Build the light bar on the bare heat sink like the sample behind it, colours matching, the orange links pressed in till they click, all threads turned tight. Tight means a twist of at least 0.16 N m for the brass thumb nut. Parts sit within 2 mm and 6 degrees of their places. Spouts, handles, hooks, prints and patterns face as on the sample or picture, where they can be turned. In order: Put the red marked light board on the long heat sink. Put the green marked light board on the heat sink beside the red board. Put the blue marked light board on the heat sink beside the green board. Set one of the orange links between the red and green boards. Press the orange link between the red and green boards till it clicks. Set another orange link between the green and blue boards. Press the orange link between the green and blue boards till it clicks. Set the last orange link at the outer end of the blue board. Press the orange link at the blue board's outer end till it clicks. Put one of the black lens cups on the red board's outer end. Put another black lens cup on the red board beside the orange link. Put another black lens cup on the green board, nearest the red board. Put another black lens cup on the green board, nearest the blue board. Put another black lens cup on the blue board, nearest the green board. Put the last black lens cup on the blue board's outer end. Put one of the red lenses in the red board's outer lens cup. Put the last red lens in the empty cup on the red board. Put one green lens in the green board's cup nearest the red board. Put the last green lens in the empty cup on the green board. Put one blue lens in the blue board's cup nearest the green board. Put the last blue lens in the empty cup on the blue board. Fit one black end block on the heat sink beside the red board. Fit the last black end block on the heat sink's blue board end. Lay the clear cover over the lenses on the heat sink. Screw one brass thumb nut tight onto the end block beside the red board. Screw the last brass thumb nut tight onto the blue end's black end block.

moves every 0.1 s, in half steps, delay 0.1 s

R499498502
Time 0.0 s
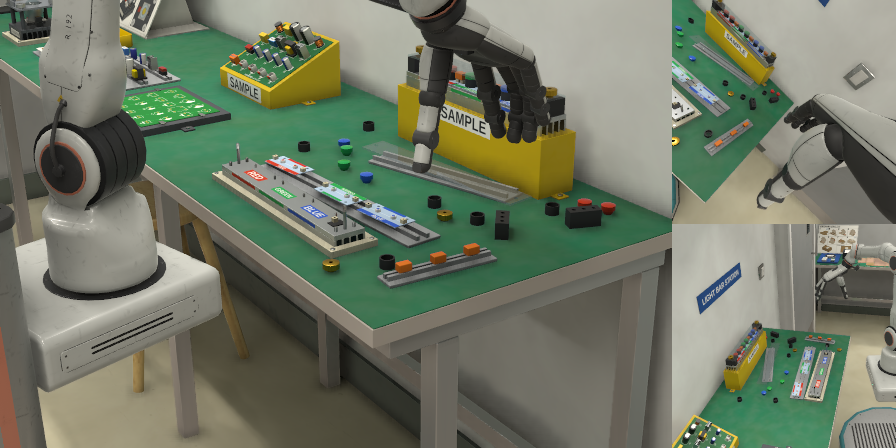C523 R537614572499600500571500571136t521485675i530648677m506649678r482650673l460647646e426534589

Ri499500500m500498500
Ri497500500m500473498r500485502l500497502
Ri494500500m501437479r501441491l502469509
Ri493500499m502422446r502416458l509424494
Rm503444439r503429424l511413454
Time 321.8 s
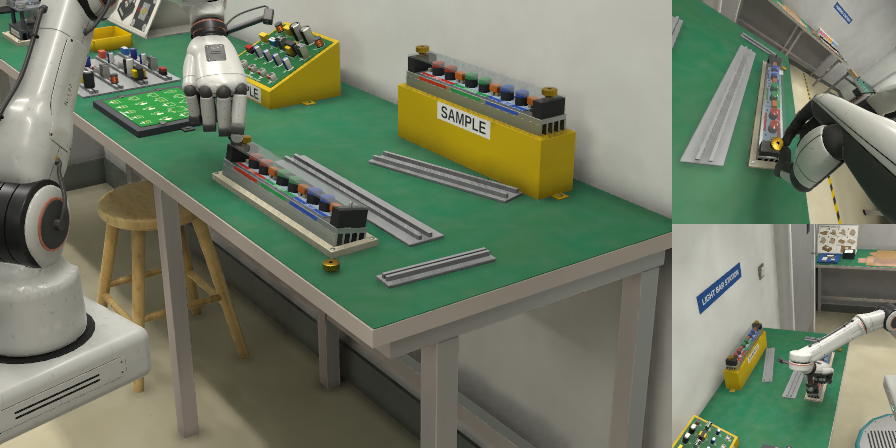C523 R451658703502600495516495401000t522554652i527576654m509564589r486561580l469559573e406574642

R505508496500528503500
R505508496500544503500
R505506496500562503500
R505506496500570503500
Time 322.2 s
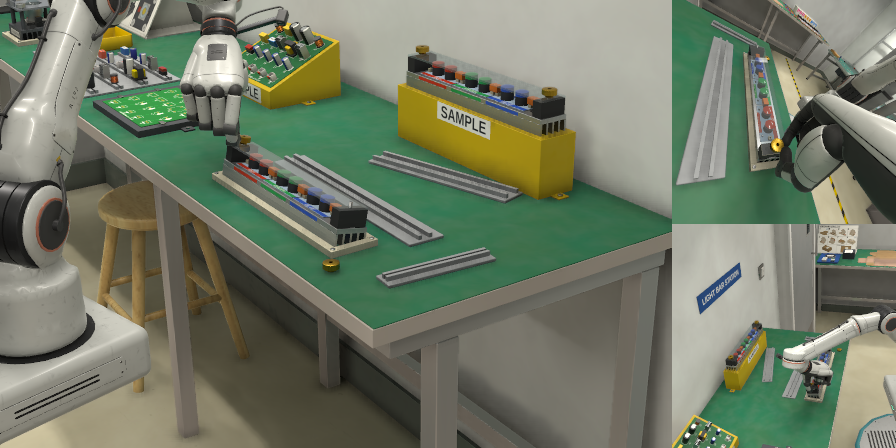C523 R451658703501600495492495400000t521554652i527575654m509564589r486561580l469559573e410578645

R508506496502572504500t507514495i502489495
R508506496502572504500
R509506494505574504500
R510506493505574504500
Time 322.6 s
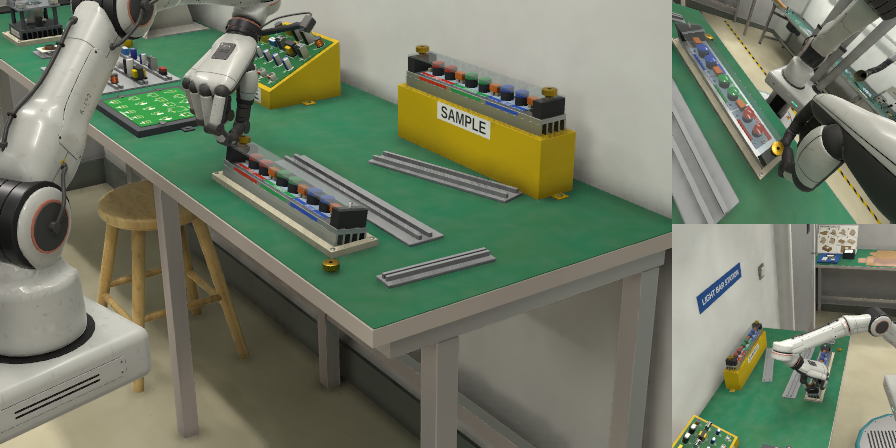C523 R450658704500600494443495418000t517557652i527572652m509564589r486561580l469559573e418582647

R513504492505572504500t510512495i502491496
R514504491505562504500
R516504489505550504500t510510496i501491496
R514502488505530504500t508503499i498497498m500499503r500499502l501499502
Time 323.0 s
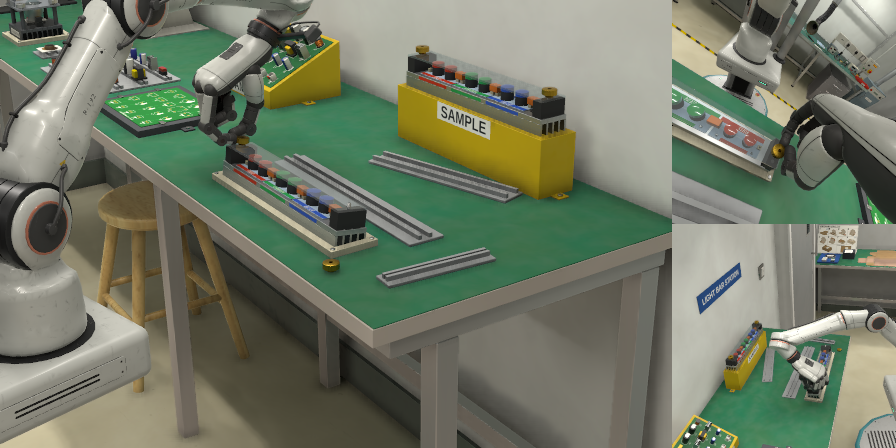C523 R450659705498600495411496455000t515561650i530571653m509564589r486561580l469559573e422580642

Rt506489504i496510502m500499508r500499505l501499505
Rt510479505i496519503m500498514r500497512l501497510
Rt512477506i497521504m500496508
R502500497500500500500t514476506i496519503m500498506
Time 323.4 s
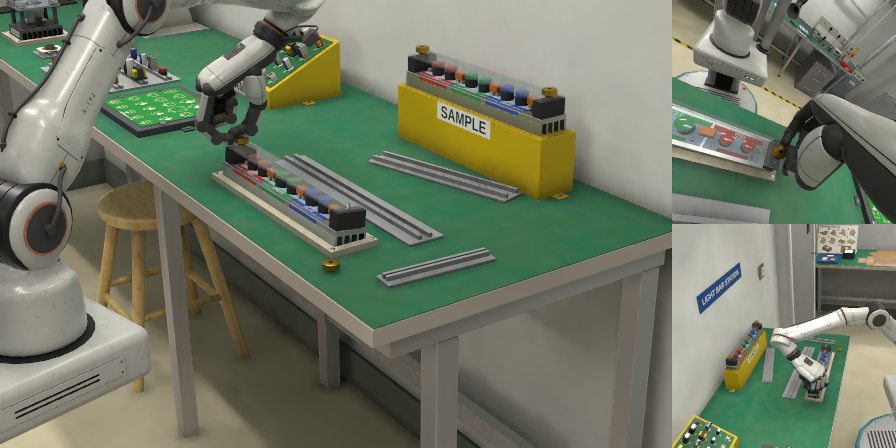C523 R450658705497600496406496467000t512560649i527578653m509562598r486559585l469557578e423579639

Rt517477508m500500503r500500503l500500503
R510504493t517479506i500501500m499502504r500500502
Rt517481506i500497500
Rt516482505m500501501
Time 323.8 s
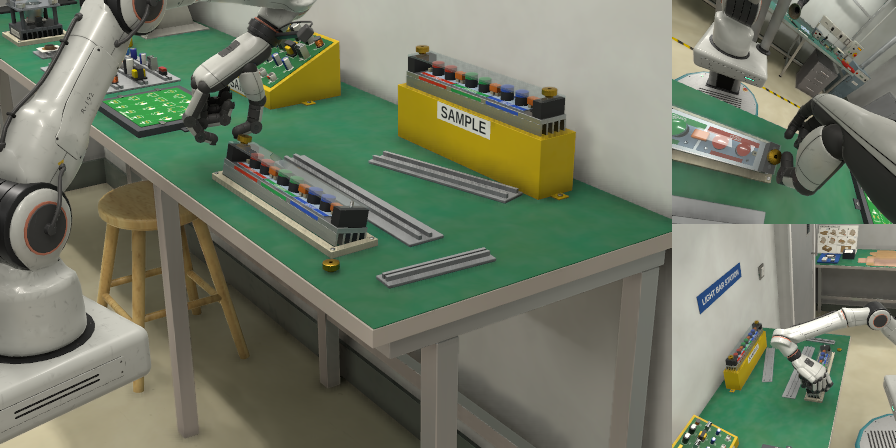C523 R448657706498600495406497465012t516546652i524596656m509561604r486558593l469556584e422579640

Rt517484505i500498500l501500500
Rt519485505
hold
Rt520488505i500499500
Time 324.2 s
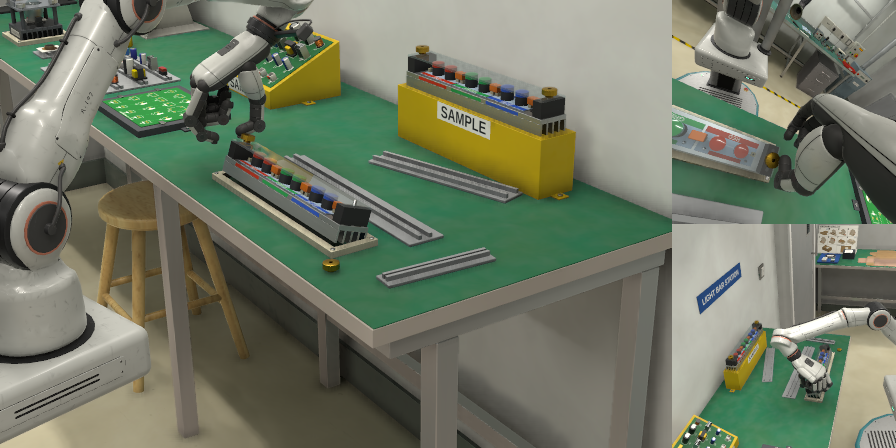C523 R448657706499600496407497464016t517540653i524593657m509562605r486557593l470556584e422579640

hold
Rt519490505
Rt519491504
R515510486t520491504
R512510487502506504500
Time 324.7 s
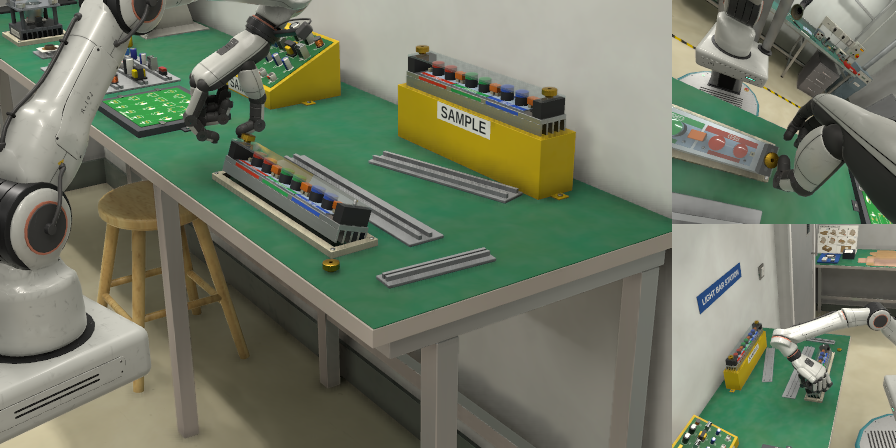C523 R448657706499600496407497464016t519540654i524592657m509562605r486557593l470556584e421579641

R511510486
R509510484502504504500t519492504
R508510486t519493504
R507510488t519495503
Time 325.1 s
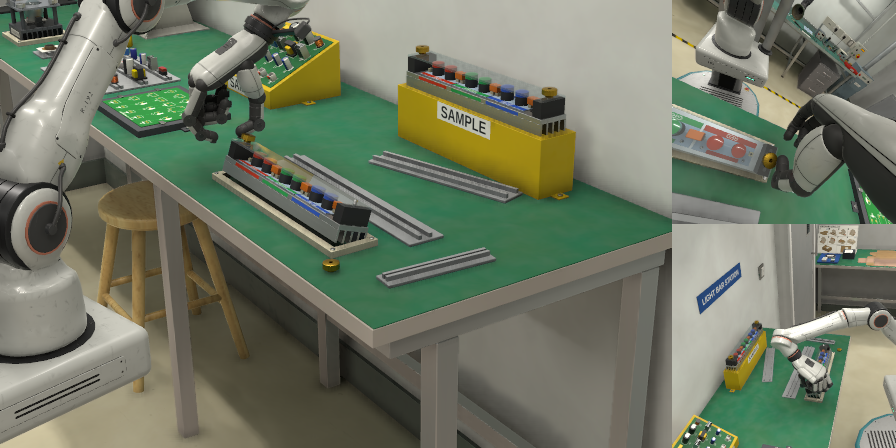C523 R447657707499600496407498463018t521538655i524592657m509562605r486557593l470556584e421578640

R506510485501506506500
R506510485t518497502
R506510485
R506510485500504503500t517496502
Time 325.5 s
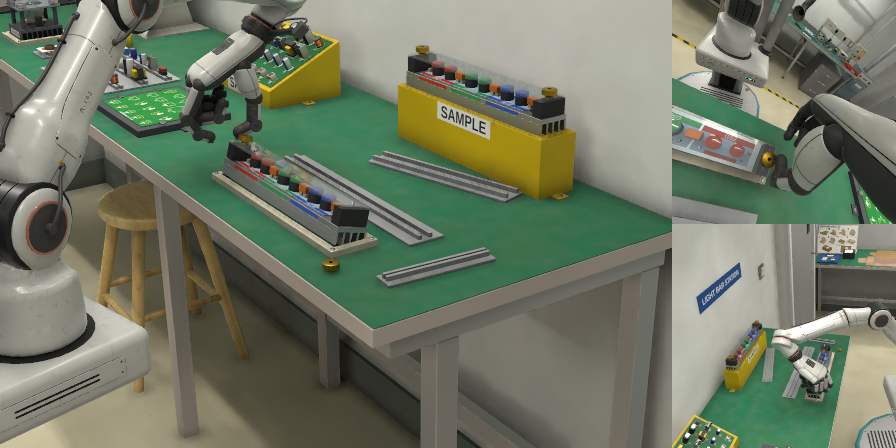C523 R446657707499600496407497462016t524539655i524592657m509562605r486557593l470556584e420578640

R508510483
R506510485501504506500
R506510485t515497501
R505510486502504504500
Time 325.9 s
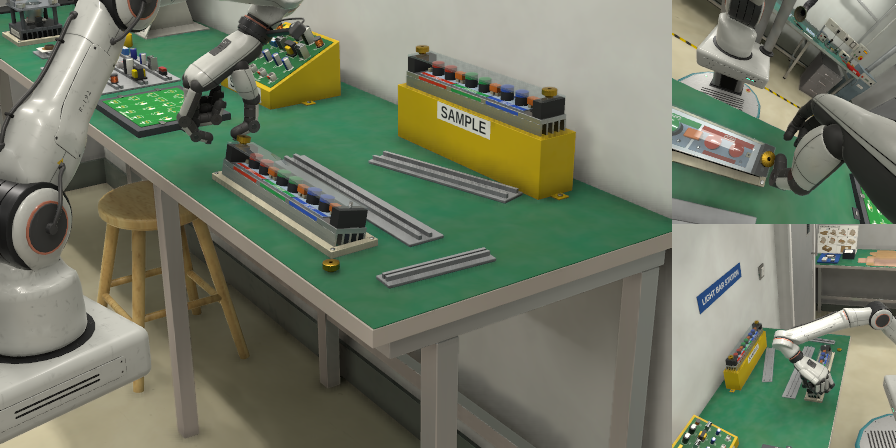C523 R445657706499600495408497461017t525539656i524592657m509562605r486557593l470556584e420578640

R504510488t515499501
R502508491t514500501
R501506496501504506500t513501500
R501506496t512502500
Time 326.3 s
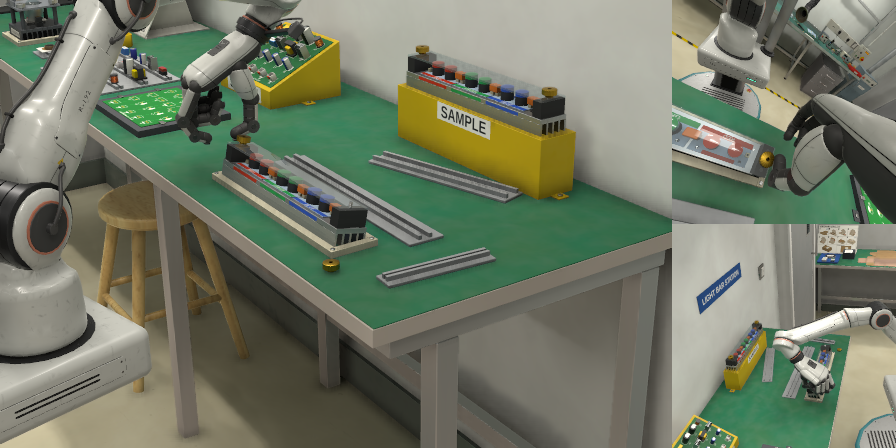C523 R444657706500600496408498460018t527537656i524592657m509562605r486557593l470556584e419577640

Rt510503500
Rt508504500
Rt507504499
Rt506505499
R503506492t505505499
R502504497t504506499
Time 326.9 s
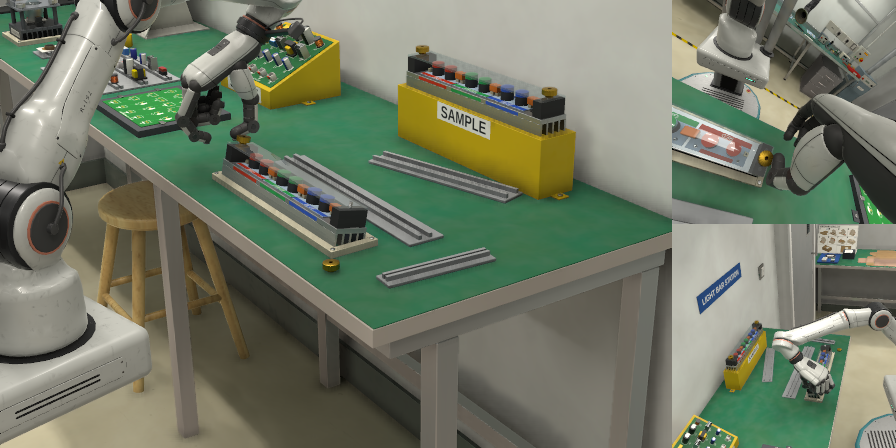C523 R444657707499600495408497460017t529538655i524592657m509562605r486557593l470556584e419578641

R500502500t504506499
R498500503t503505499
R497498508t501504499
R496494509t499502499
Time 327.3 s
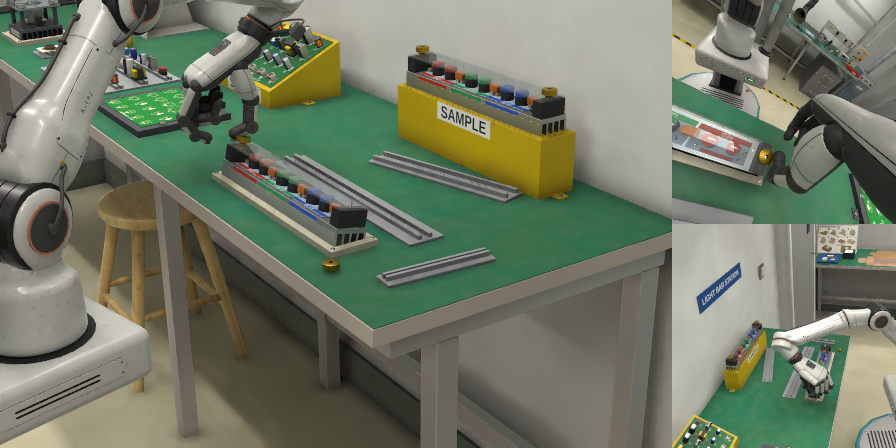C523 R444658708499600495408497461013t530543654i524592657m509562605r486557593l470556584e420579642

R494486508t496494500i499504499
R495474504t494486503i499510501
R500462497t493482513i497515512
R507444490t495484519i498513520
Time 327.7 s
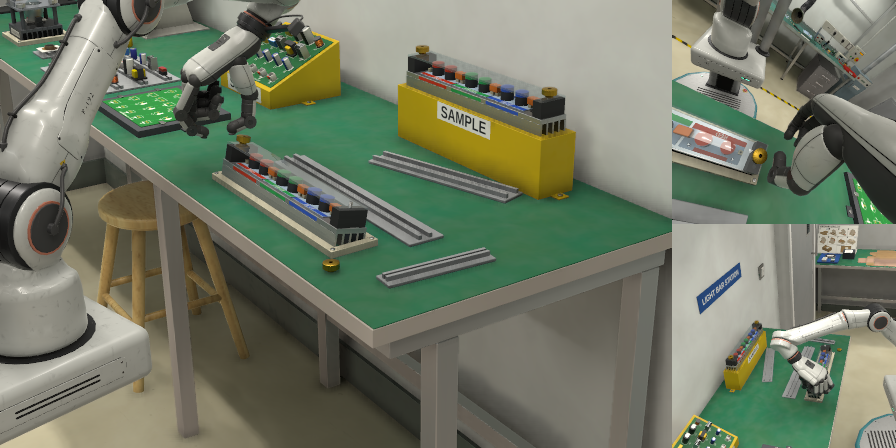C523 R443655709498600496408496462019t527539654i524597657m509562605r486557593l470556584e420580642

R520444477503498500500t500482518i499516517
R534462458501494498500t500486510i500511508
R544484445501494498500t499491504i500509502
R549496442501494498500t500496501i500504501
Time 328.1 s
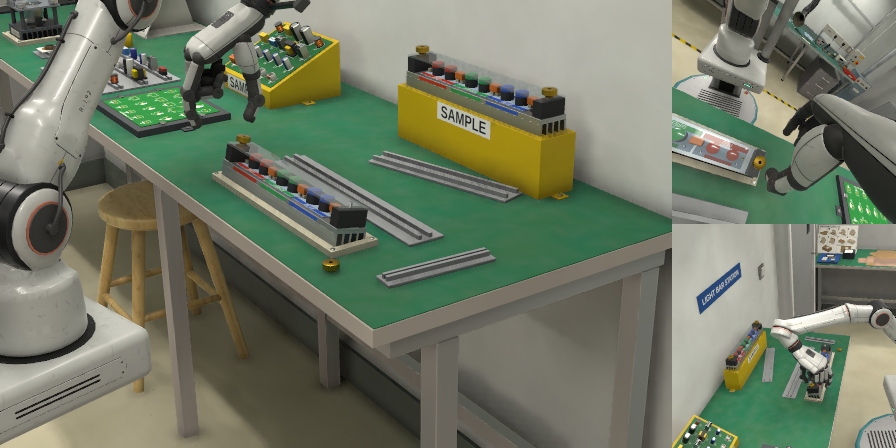C523 R448645705498600497409497460052t524516675i522617677m509562605r486557593l470556584e420577639

R551500439502494497500t499498501
R550502440502494497500t499499500
R550502440500494497500
R550502440500494497500
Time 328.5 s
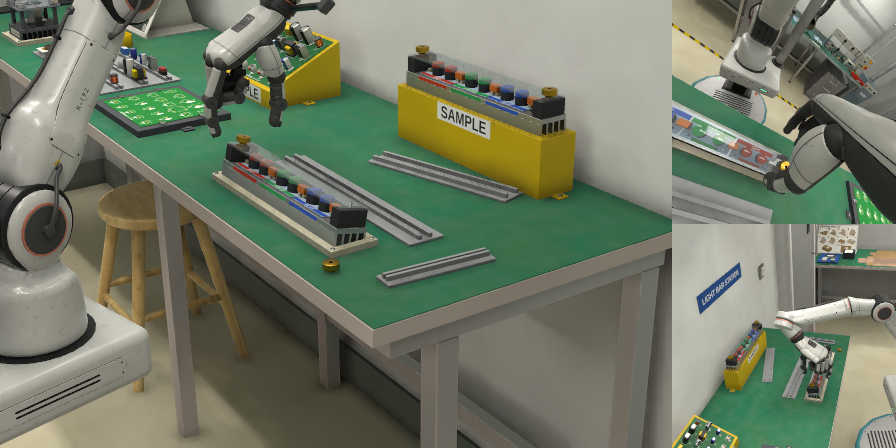C523 R459644693500600500410500456058t522512677i521621678m509562605r486557593l470556584e421573632

R550502440501494498500
R550502440502494497500
R550502440501494496500
R549502442
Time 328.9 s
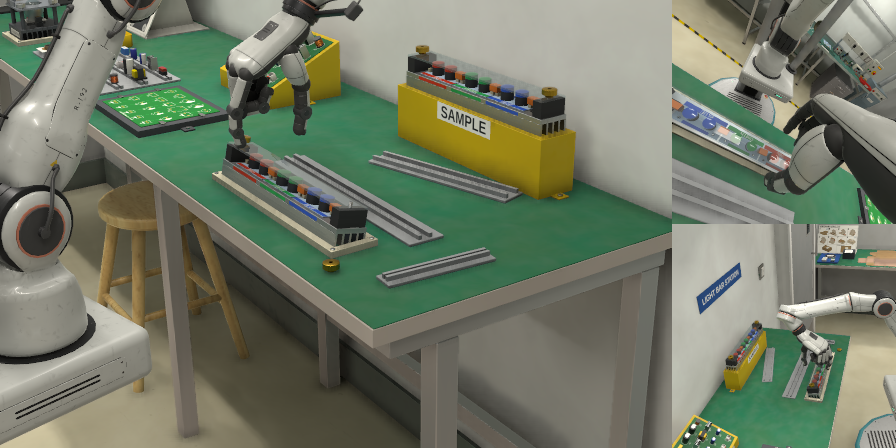C523 R470645680501600502412502452058t521512677i521621678m509562605r486557593l470556584e423570626

R545510444498498499500
R535532451498498499500
R521550466
R506564479
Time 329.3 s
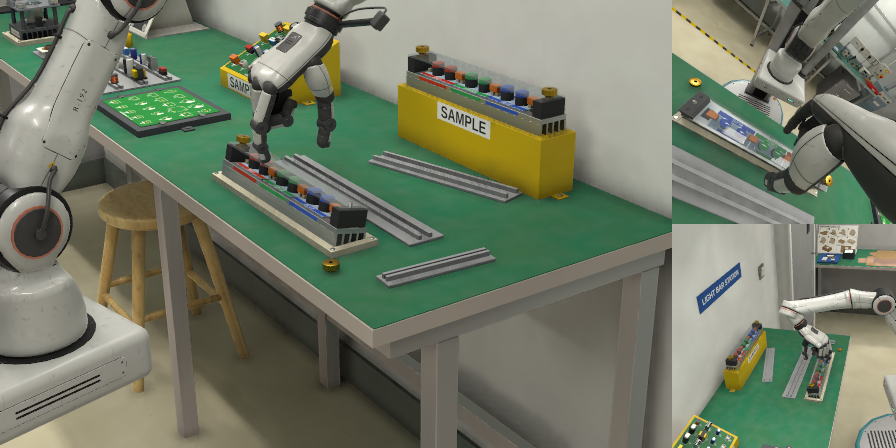C523 R480648669502600503414503450058t521512677i521621678m509562605r486557593l470556584e426570622

R497564490
R495550496
R496532499
R497512498
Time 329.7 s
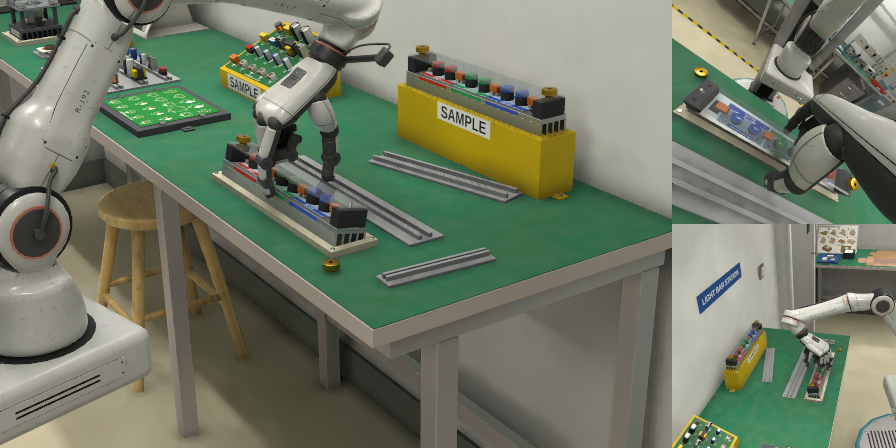C523 R480661666503600502414503450058t521512677i521621678m509562605r486557593l470556584e427571622

hold
hold
R500496500
R502492501
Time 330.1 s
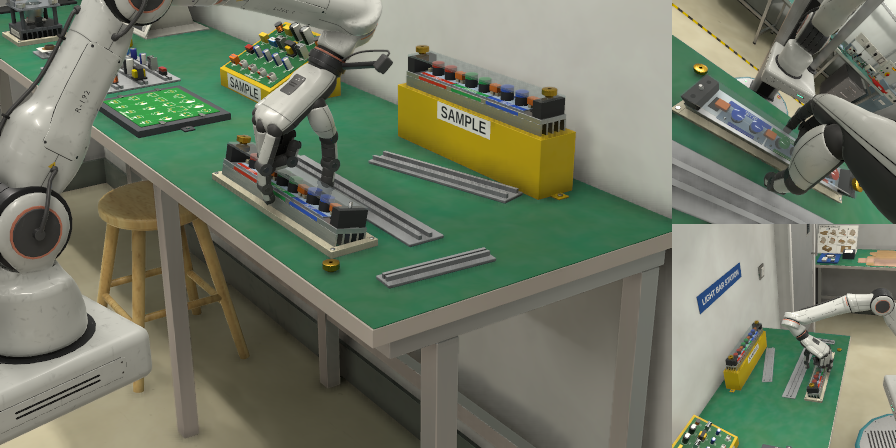C523 R480663666503600502414503450058t521512677i521621678m509562605r486557593l470556584e427571622

R504492501
R506494502
R506498502
R506500502
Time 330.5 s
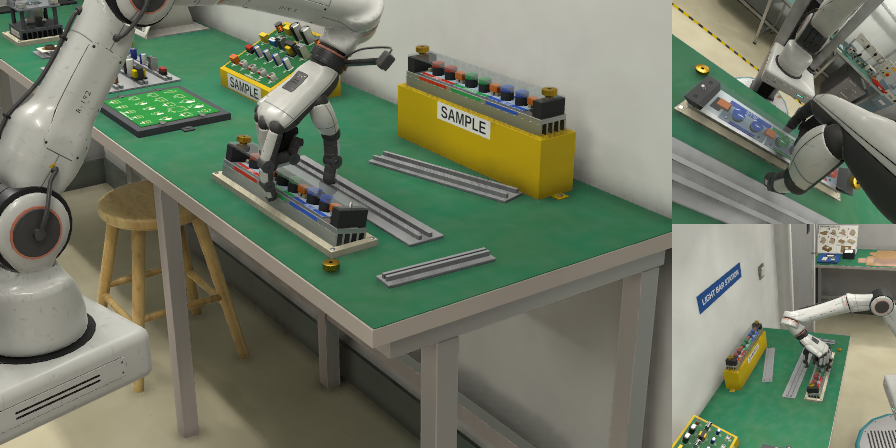C523 R481662667503600502414503450059t521512677i521622678m509562605r486557593l470556584e428571623

R506500502
R506500502i500497500
R503500502i500495500
Ri500493500
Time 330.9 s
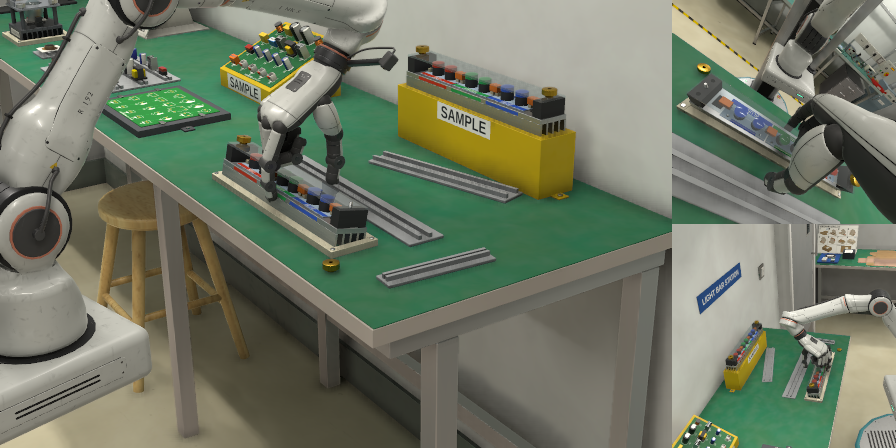C523 R482662667502600502414503450061t521512677i521626678m509562605r486557593l470556584e429572623

Ri500492500
Ri500491500
R503496500i500489501
Ri500488501
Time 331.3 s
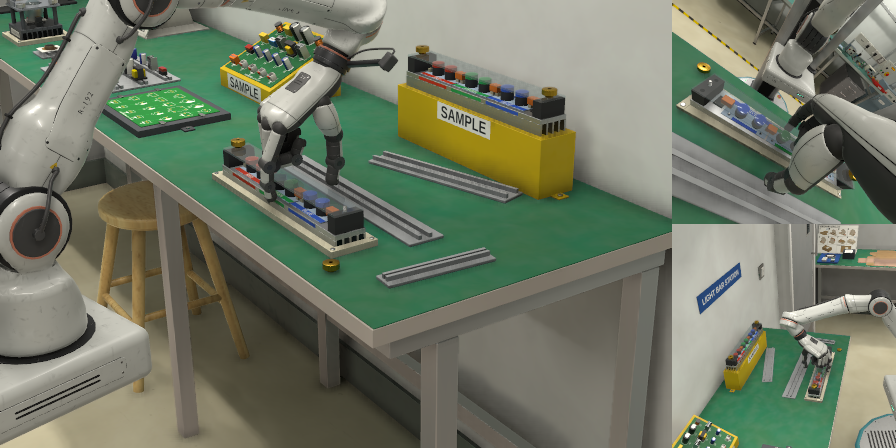C523 R482662667503600502414503450061t521512677i521626677m509562605r486557593l470556584e429572624

R503498500i501488501
Ri501487500
Ri501486500
Ri501486500
Ri501486500
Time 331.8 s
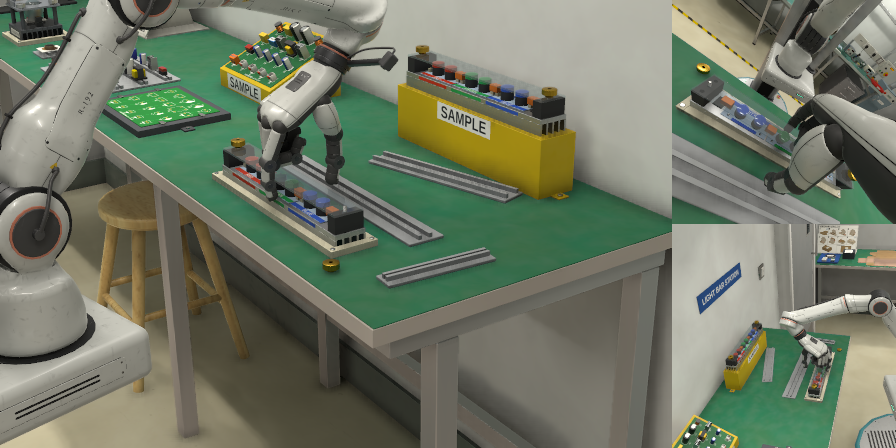C523 R482662667502600502414503450060t521512677i521624678m509562605r486557593l470556584e429572624

hold
R500502497i501488500
R496506495
R493504492
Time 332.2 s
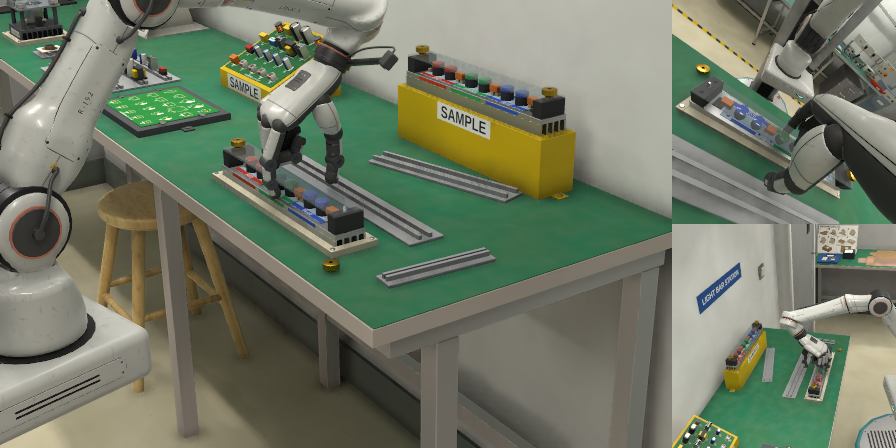C523 R482662667502600502414502450056t521512677i521617678m509562605r486557593l470556584e429572624

R490502493i501495501
R490500493i501498501
R489496492i501501501
Ri500505500
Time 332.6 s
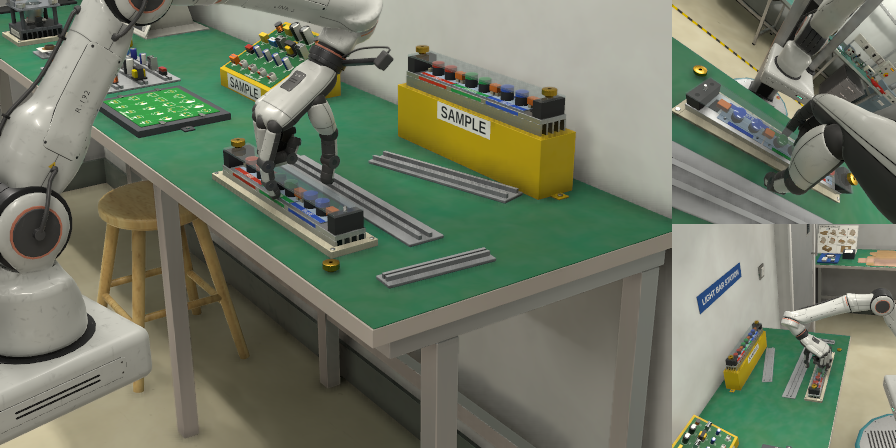C523 R480661666502600502414503450053t521512677i522610678m509562605r486557593l470556584e427571622

Ri500507500
R500498497i499507500
Ri499506500
hold
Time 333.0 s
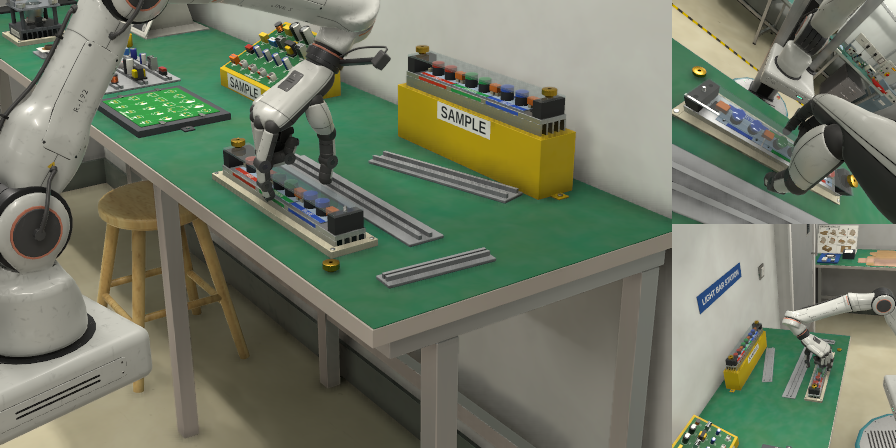C523 R479661665503600502414503450057t521512677i522619679m509562605r486557593l470556584e426570622

hold
R498498499
R497498500
hold
hold
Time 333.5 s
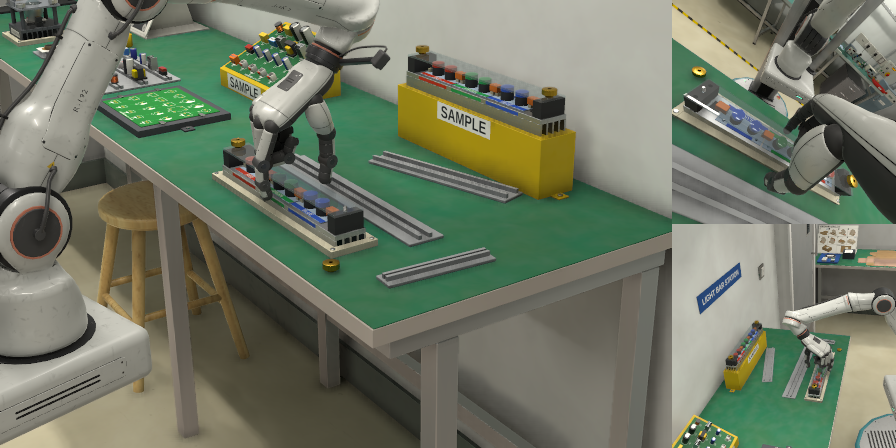C523 R479661666503600502414504450058t521512677i521621678m509562605r486557593l470556584e426570622

hold
R498486499
R496472499500498500500t500504500i500499500
R480458500500490500500t500508500i500493500
R462454501499484502500t500511493i500489495
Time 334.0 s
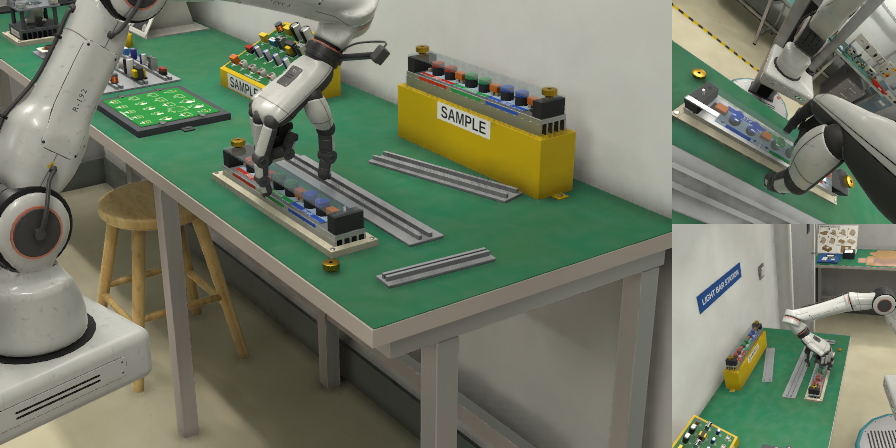C523 R479658666503600502414504449058t521513677i521621678m509562605r486557593l470556584e425569621

R442464504499478502500t500512487i500489491
R428482509497472500500t500508487i501489483
R422492511496470502500t500502495i502489483
R422496517496470502500t501504490i502490488
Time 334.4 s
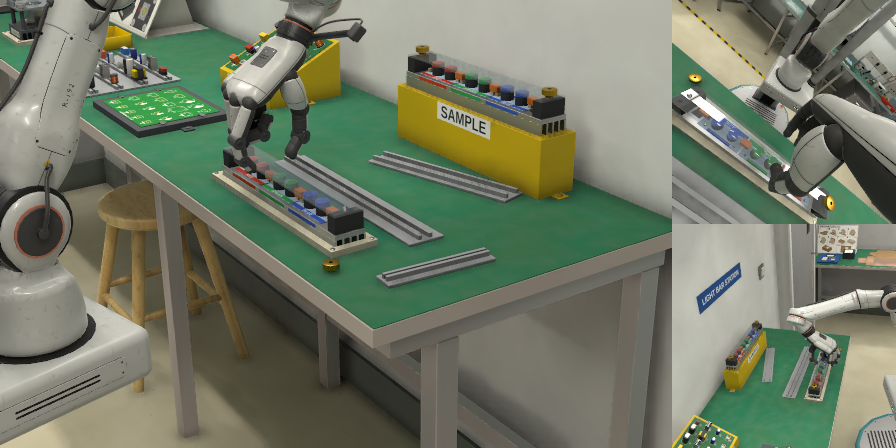C523 R467651667502600502424503436036t522527665i521606668m509562605r486557593l470556584e417565619

R430498533496470502500t502510491i501492495
R447496550498472503500t502511492i501498499
R468498566498472503500t499500501i500498499
R490498573498472503500t500504500i502491497m500500497r500500498l500500498
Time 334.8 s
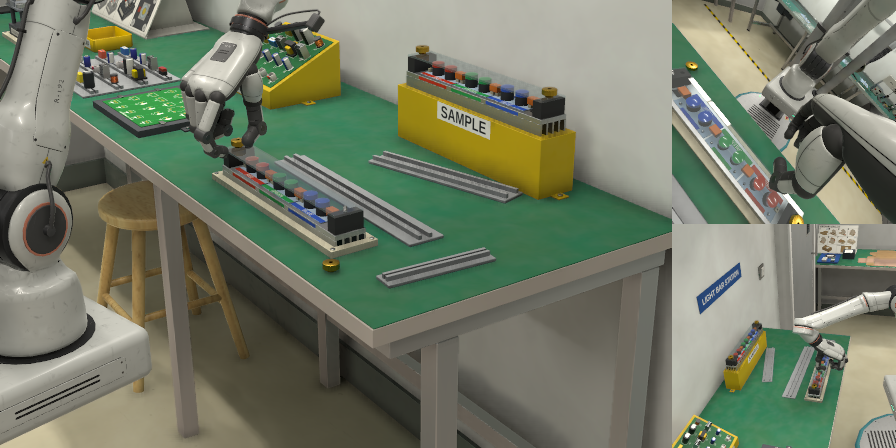C523 R453650674501600500440501420022t523536655i524596656m509562605r486557593l470556584e410563621

R505500576498470503500t500498499i500498500m499500500r500500501l500499500
R511500578499470502500t501501498m500500501r500500501l500500501
R508504576498472499500t501502499m500500502
R504508568498474499500
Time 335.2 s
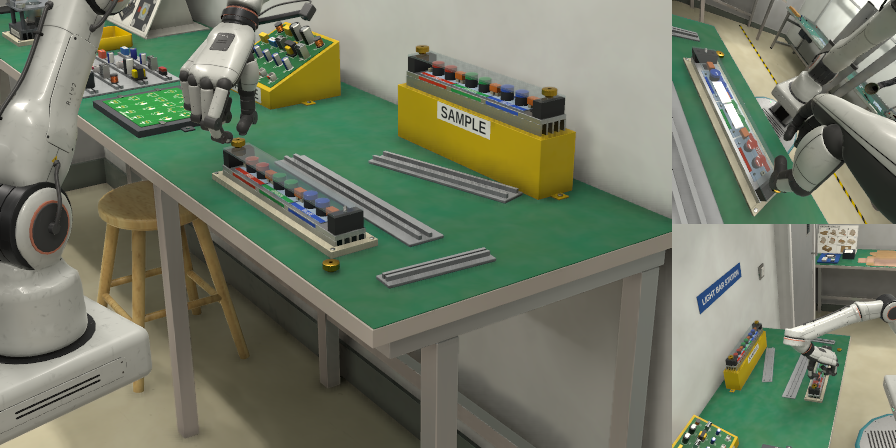C523 R453650691499600498459498409020t523536655i525593656m509562605r486557594l470555584e412571635

R498510549500480500500
R493510530503488500500
R493504512
hold
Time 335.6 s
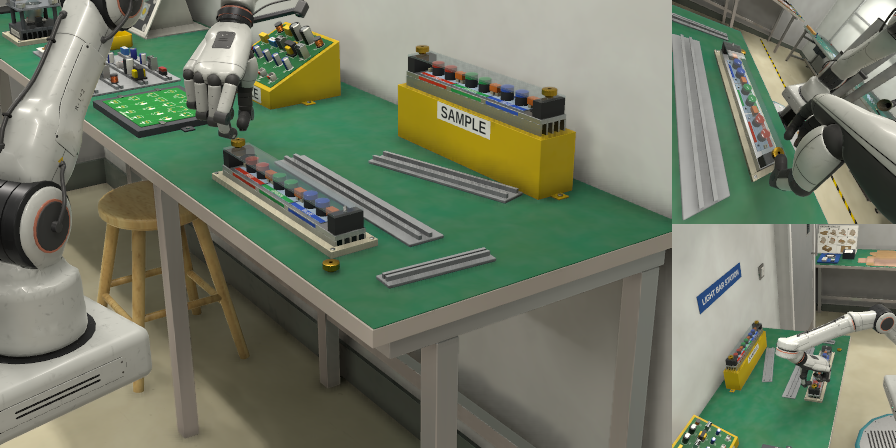C523 R452653702500600496473497404018t524539655i524594656m509562605r486557594l469556585e413578644

R501498498500500500500
hold
hold
hold
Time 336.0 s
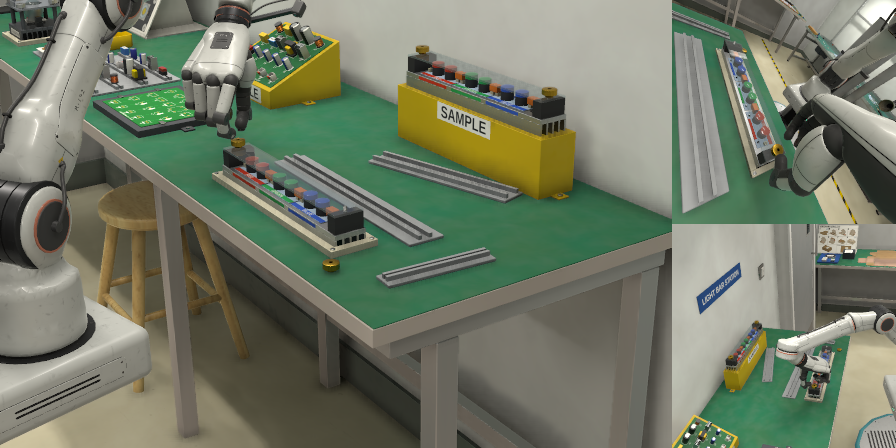C523 R452653703500600497474497404018t524539655i524594656m509562605r486557594l469556585e413578645

R501498496
R501500496
R501508496503500500500
R502514497
R502518497503500500500
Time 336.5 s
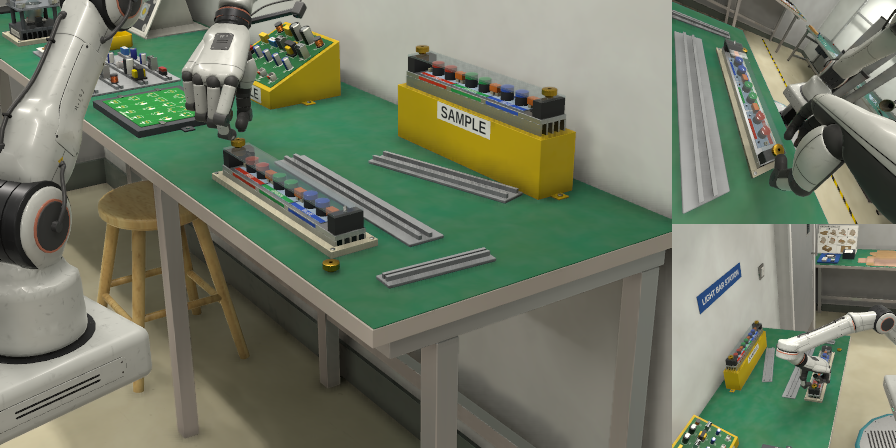C523 R452654703500600497474497404018t524539655i524594656m509562605r486557594l469556585e413578644

R500518497
R500516497
R500510497
hold
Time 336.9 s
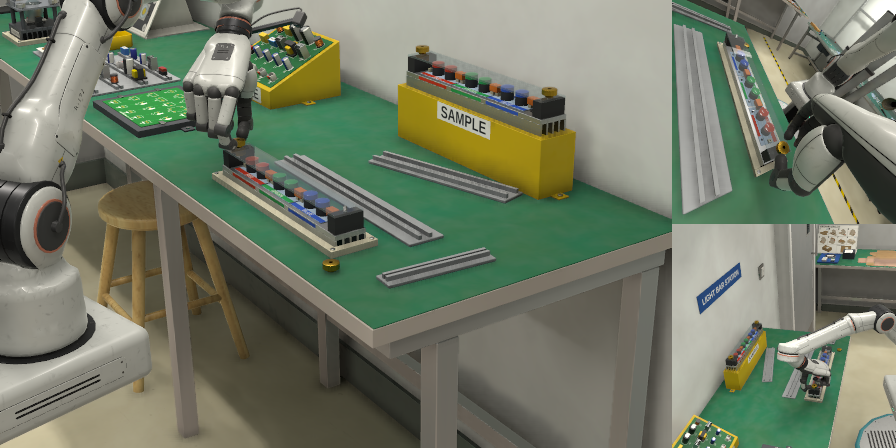C523 R452658703500600498474498404018t524539655i524594656m509562605r486557594l469556585e413578644

hold
Rt500503500i500498501
Rt500506500i500495501
hold
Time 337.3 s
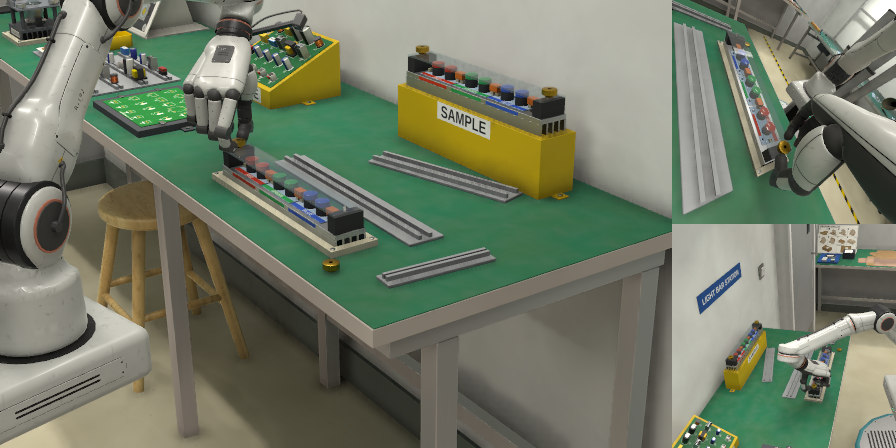C523 R452659702500600498474498404016t524540655i524593657m509562605r486557594l469556585e413578644

Ri500495500
Rt500497500i501494500
Rt500497499
Ri501494500
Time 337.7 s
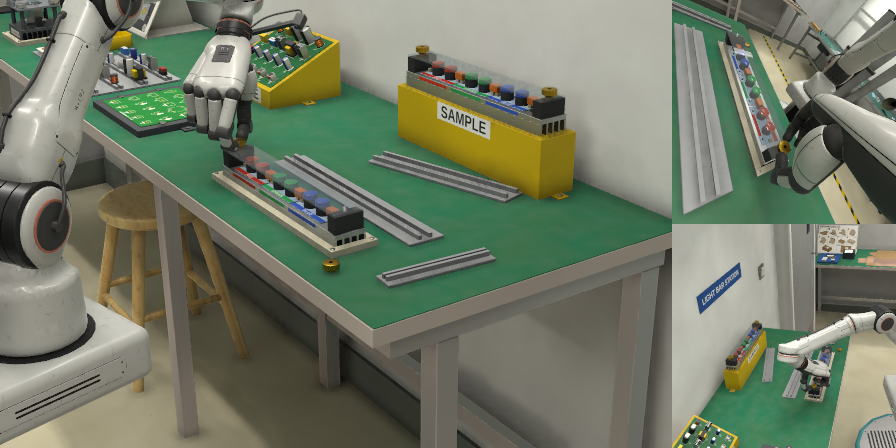C523 R452659703500600498474498404011t524542655i525587657m509562605r486557594l469556585e413578644

Rt500502499i500499499r500500499l501500499
Rt501505499i501497498m500500497r500500497l501500497
Rt501507498i501495497m500499495r500500496l501501496
Rr500500496
Rt501506499i501494498m500500495r500500496l501501496
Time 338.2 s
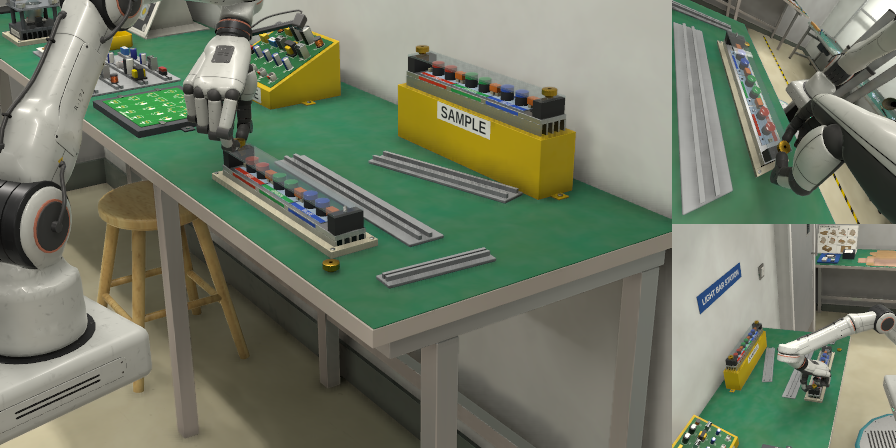C523 R452659702500600498474498404009t524543654i526585656m509561602r486557591l470556582e413578644

Rm500500495r500500496
Rr500501496l501501497
Rm500500496r500501496l500501497
R501498498500502500500t501507497i501492496m500500496r500501496l500501497
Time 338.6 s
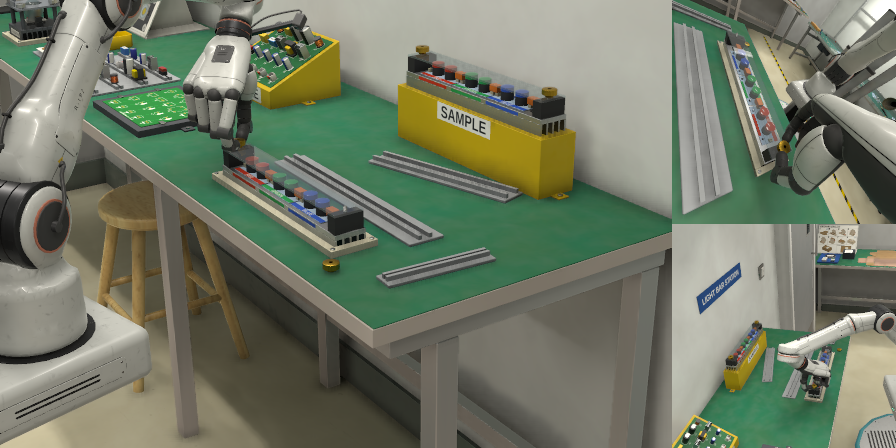C523 R452659703500600498474498404008t525544654i526585657m509561596r486558586l470557578e413578644

R501498498500512500500t501512495i502487494m500501496r499501496l500501497
R500500497500526500500t501515494i502484492m500501497l500501497
R500498497502532501500t502515494m500501497r499501497
R500498500502532501500t502516494i503484492m500502498r500502498
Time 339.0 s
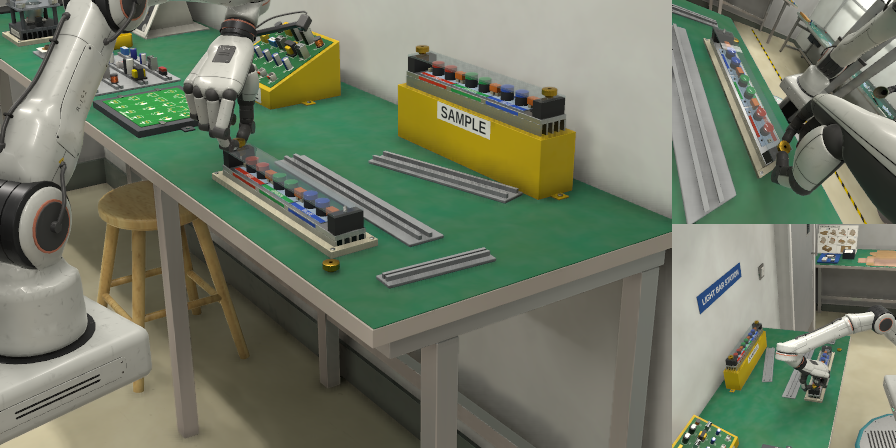C523 R452659703500600498461498408007t523545654i525584656m509562592r486559582l469559574e414579645

R500498500500532500500t503516494m500501498r500502498l500500499
R500498500500530500500m500501499
R498498499502518501500
hold
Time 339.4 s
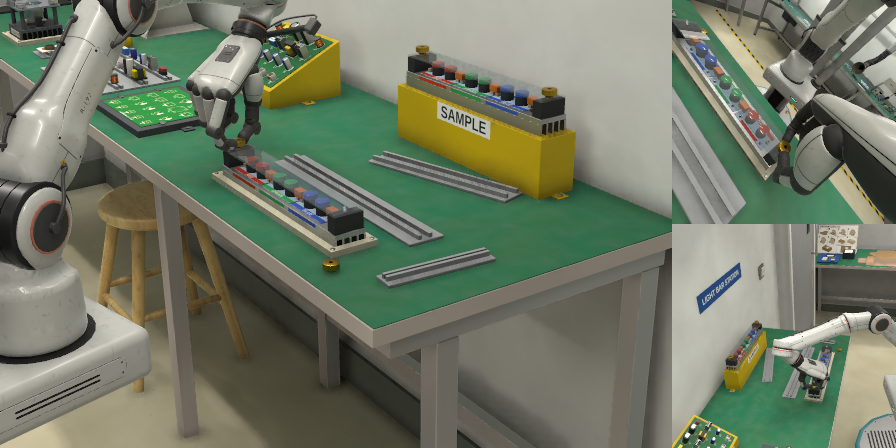C523 R452659703500600498442498419007t521546654i526584656m509564589r486560580l469559573e418580645

hold
R498498499500508500500t506518492i503483491
R498498499500516500500t507522490i504480489
R500498500502520501500t507523490i504479489
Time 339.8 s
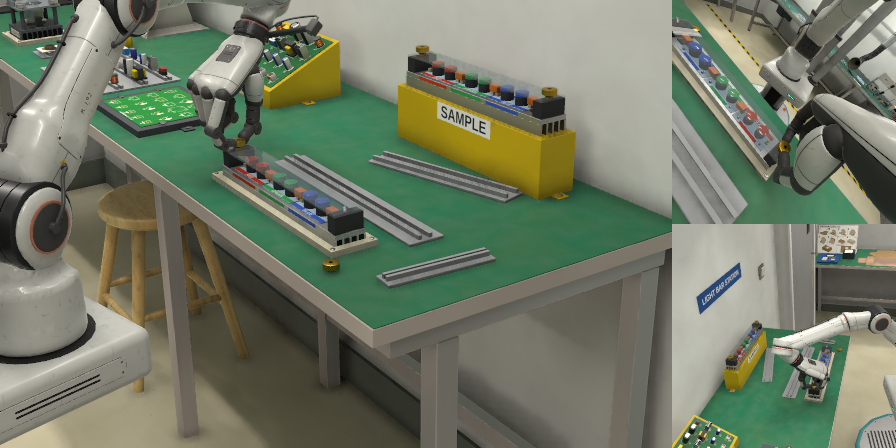C523 R452659703500600498438498421006t521546654i526583656m509564589r486561580l469559573e418580644

R500498500502520501500
R501498498500520500500
R501498498500518500500
hold
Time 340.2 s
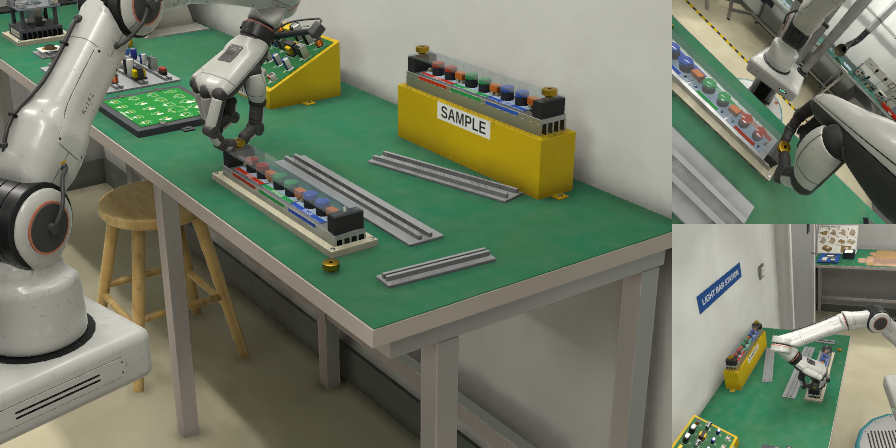C523 R452659703499600498428498431006t520546654i528583656m509564589r486561580l469559573e420580643

hold
Rt510522489
hold
Rt508517493i501484492
Rt503506498i500494498
Rt500499500i501500500
R498498499t500499500i501501500
Rt500498500i500501500
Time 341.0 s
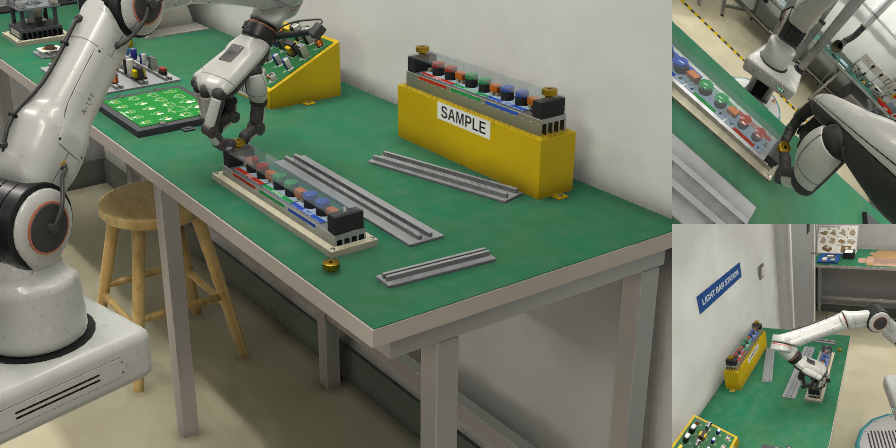C523 R452659703499600498426498433007t519545654i527584657m509564589r486561580l469559573e420580643

Rt501498500i500502500
Rt501495500i499507500m500499502r500499502l500499502
Rt503494500i498509499m500499508r500496504l500500504
Rt504496500i497507499m500497511r500498508l501498504
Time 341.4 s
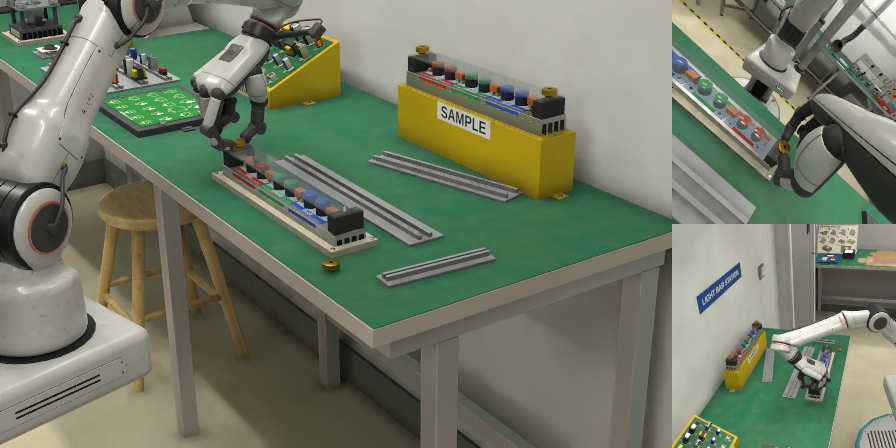C523 R452659703499600498426498433013t520541654i527589657m509563590r486560581l468558574e420580643

Rt504500501i498502500m500498510r500499506l501498508
Rm500500508r500500504
Rr500500503l501499505
Ri499500500m500501503r500500503
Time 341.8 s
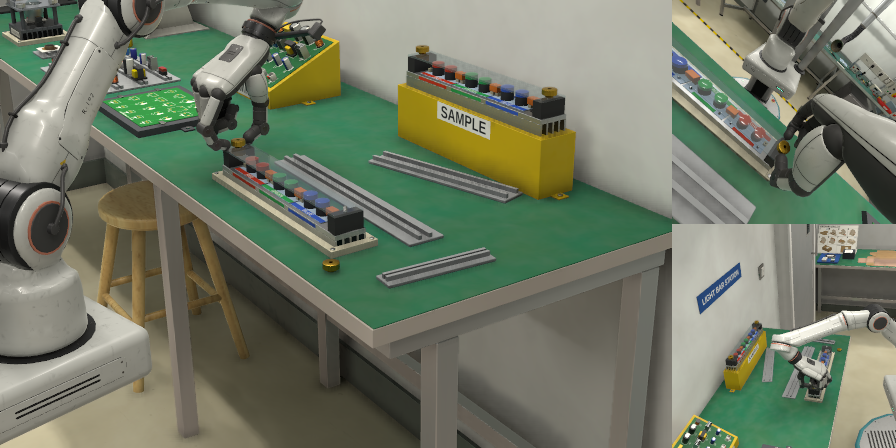C523 R452659703499600498426498433016t524540655i525593656m509561603r486558588l469556582e420580643

Rr500500503l501500502
Rr500500503l501500502
R500496497r500500503
R501484496500498500500m500500501
R504472488500494500500t500499499i500501500
